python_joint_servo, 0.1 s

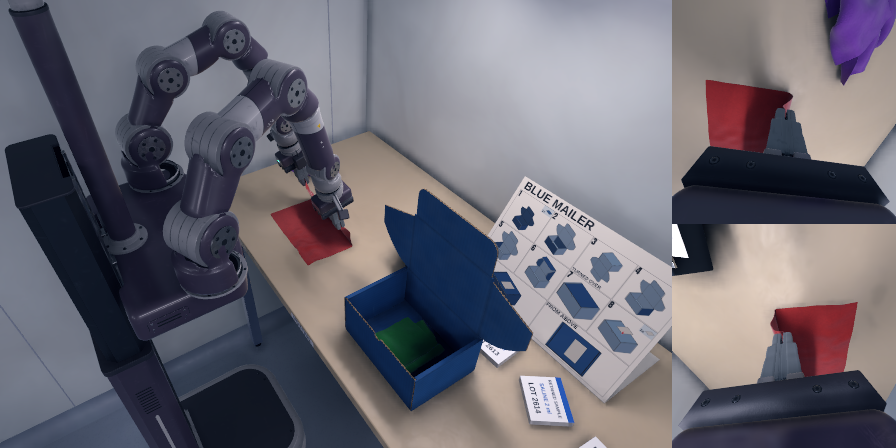R joints -24 31 33 96 0 6 -66, 446 -21 95, 22 10 -97, -97 1 -22, 2. L joints 2 30 31 101 -2 3 -90, 463 204 95, 23 1 -97, 97 0 23, 2. Torso joints 807. Base. Camera -64 -870 951, 38 65 -66, 85 -53 -3
right.servo_j([-0.411, 0.538, 0.576, 1.678, 0.001, 0.101, -1.161])
right.gripper.move(0.002)
left.servo_j([0.036, 0.530, 0.549, 1.765, -0.038, 0.059, -1.573])
left.gripper.move(0.002)
torso.move(0.807)
base.move(0.000, 0.000, 0.000)

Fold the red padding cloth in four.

right.servo_j([-0.433, 0.519, 0.624, 1.771, 0.009, -0.076, -1.146])
right.gripper.move(0.000)
left.servo_j([0.037, 0.481, 0.648, 1.838, 0.039, -0.131, -1.652])
left.gripper.move(0.000)
torso.move(0.812)
